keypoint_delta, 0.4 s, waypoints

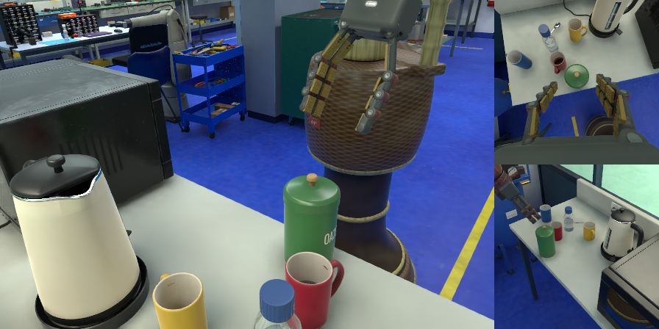R 127 196 517, -39 88 -28, -63 -3 78, 85. Camera 453, -2 47 88, 100 4 0

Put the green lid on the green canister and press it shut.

done
